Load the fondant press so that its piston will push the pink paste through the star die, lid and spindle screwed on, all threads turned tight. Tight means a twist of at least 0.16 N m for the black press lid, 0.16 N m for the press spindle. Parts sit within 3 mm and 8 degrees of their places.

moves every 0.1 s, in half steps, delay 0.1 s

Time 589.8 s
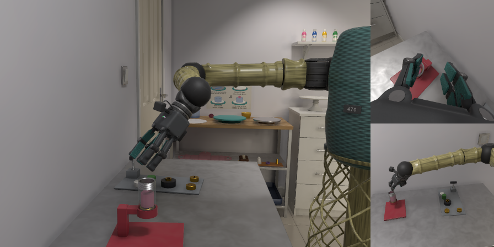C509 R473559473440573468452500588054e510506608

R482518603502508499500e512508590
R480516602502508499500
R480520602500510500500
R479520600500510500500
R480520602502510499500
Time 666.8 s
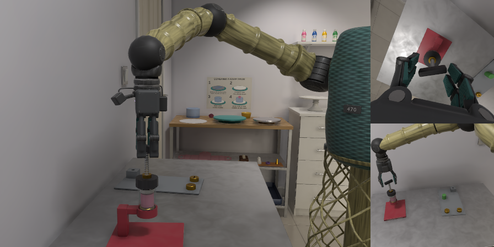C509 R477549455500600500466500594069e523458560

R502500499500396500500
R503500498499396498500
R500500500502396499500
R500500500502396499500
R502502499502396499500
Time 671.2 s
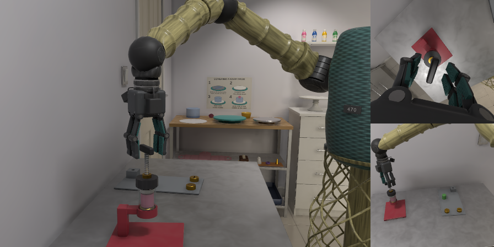C509 R478550454500600500583500556069e532446552

R500500500500398500500
R500500500502392499500e480524520
R501500502502392499500
R502498499500394500500
R502502499500396500500
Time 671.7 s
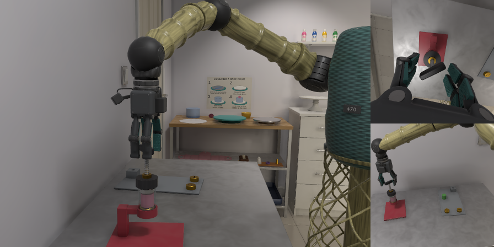C509 R478550455500600500503500600069e526453558

R502500499500396500500
R500500500502396499500
R500500500502396499500
R502500499500396500500
R502500499500396500500
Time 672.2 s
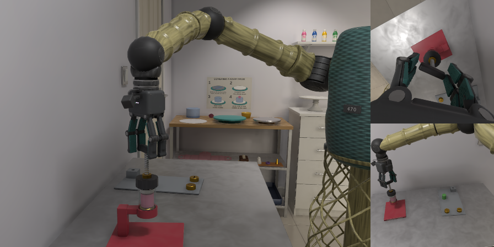C509 R478550455500600500418500557069e521461562

R502500499502396499500
R502500499502396499500e494518505
R500500500502400499500
R501498502500420500500
R501500502500446500460
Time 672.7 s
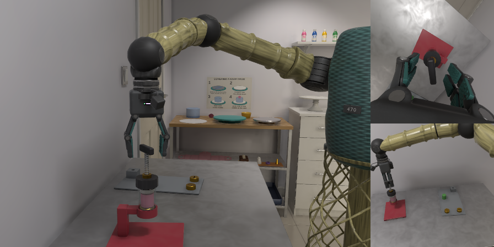C509 R477550455500600500406500466069e519466564

R502500499500472500460
R500500497500492500460
R502500499500504500460
R503500500500516500479
R500500500500550500500
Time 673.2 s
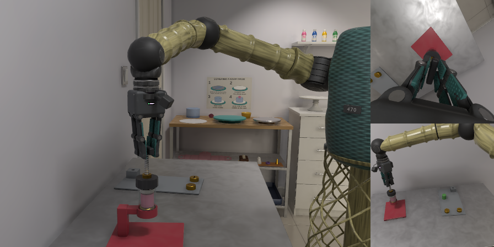C509 R477550455500600500413500452014e519467564

R500500500500586500500
R503500500498602501495
R503500500498604501500
R503500500500604500500
R503500500498604501500
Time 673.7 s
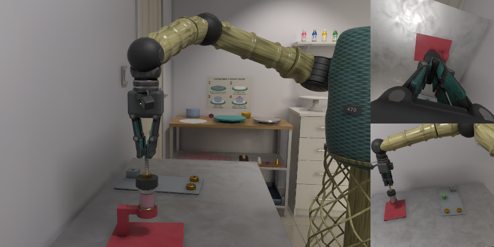C509 R477550455501600500405501532013e521462562

R503500500498604501500e514470489
R503500500498604501500
R503500500500604503500
R503500500501606502500
R503500500501606502500
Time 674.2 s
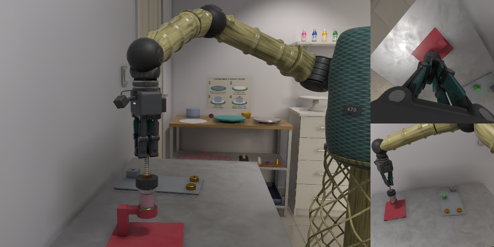C509 R477550455501600499475501597013e525455558

R503498500500608503500
R503498500500610503500e523466474
R502498499501610502500
R502498499501596502500
R502498499501568502500
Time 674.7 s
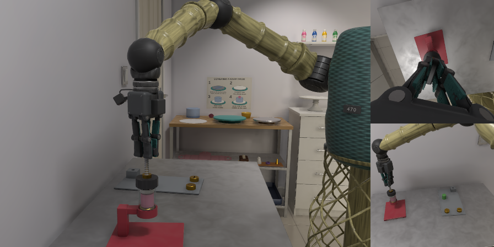C509 R477551455500600499575500567013e530448553

R502498499501540502540
R502498499501518502540
R502498499501506502540
R500498500501500502540
R500498500500500500517
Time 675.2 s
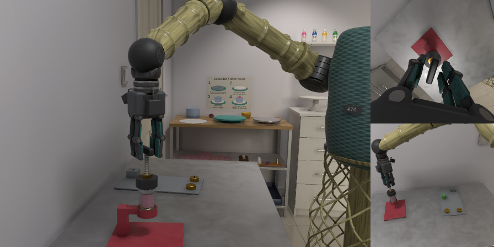C509 R478551454500600500586500551061e532446551

R500500500500500500500
hold
hold
hold
R501498502500494500500
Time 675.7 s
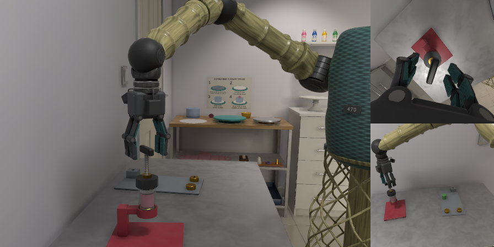C509 R477551455500600500586500551069e532446551

R500498500500484500500
R502500499500448500500
R502500499500410500500e484518518
R500500500502392499500
R500500500502390499500
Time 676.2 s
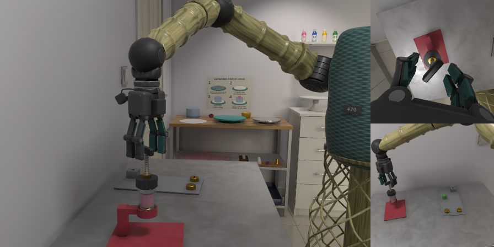C509 R478550455500600500543500590069e528450555

R502502499500392500500
R501502502500396500500
R501500502502396499500
R502498499502396499500
R500500497502396499500
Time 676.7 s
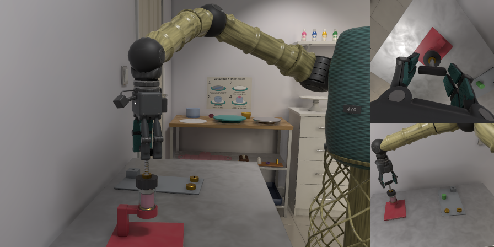C509 R478551455500600500446500584069e523458560

R502500499500396500500
R503502500499396498500e489520511
R500500500502396499500
R500498500502396499500
R502500499502396499500
